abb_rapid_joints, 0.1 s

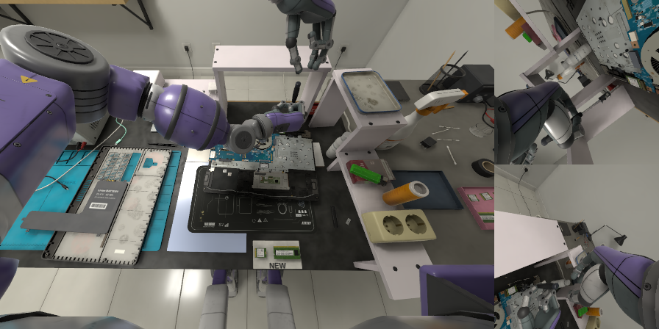R joints 145 9 -121 73 99 -112 110, 531 -133 275, -38 -19 -90, 39 -92 3, 22, tips 15 28 124, 23 65 125, 6 65 125, -10 40 66. L joints 113 16 -125 100 -51 -45 44, 548 -138 152, 94 -33 -1, 33 94 9, 0, tips 20 -39 106, 19 -55 108, 7 -45 63, -10 -44 55. Torso joints 383. Base. Head 0 63. Camera 164 0 502, 45 0 -89, 0 -100 0
T_ROB_R: MoveAbsJ [144.6,8.7,-121.4,73.5,99.2,-112.3,110.5], vmax, fine, tool0;
T_ROB_R: g_MoveTo 22.0;
T_ROB_R: Set_thumb [14.8,28.2,123.9];
T_ROB_R: Set_index [23.5,65.0,125.0];
T_ROB_R: Set_middle [5.9,65.5,125.4];
T_ROB_R: Set_ring [-9.7,40.1,65.9];
T_ROB_L: MoveAbsJ [112.7,15.9,-125.3,100.2,-51.3,-45.1,44.0], vmax, fine, tool0;
T_ROB_L: g_MoveTo 0.0;
T_ROB_L: Set_thumb [20.1,-38.8,106.1];
T_ROB_L: Set_index [18.6,-54.8,108.3];
T_ROB_L: Set_middle [6.7,-45.3,62.9];
T_ROB_L: Set_ring [-10.4,-43.6,55.3];
Set_torso [383.4];
Set_base [0.0,0.0,0.0];
Set_head [-0.1,62.9];

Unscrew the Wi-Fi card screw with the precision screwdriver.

T_ROB_R: MoveAbsJ [144.7,8.7,-121.3,73.5,99.2,-112.4,110.5], vmax, fine, tool0;
T_ROB_R: g_MoveTo 22.2;
T_ROB_R: Set_thumb [14.7,28.2,123.9];
T_ROB_R: Set_index [23.4,65.0,125.0];
T_ROB_R: Set_middle [5.8,66.0,125.6];
T_ROB_R: Set_ring [-9.7,40.0,66.0];
T_ROB_L: MoveAbsJ [112.5,15.7,-125.7,100.1,-51.5,-46.2,43.5], vmax, fine, tool0;
T_ROB_L: Set_thumb [22.4,-64.6,86.9];
T_ROB_L: Set_index [26.7,-25.7,81.3];
T_ROB_L: Set_middle [6.7,-45.4,62.9];
T_ROB_L: Set_ring [-10.4,-43.6,55.2];
Set_head [-0.1,62.8];
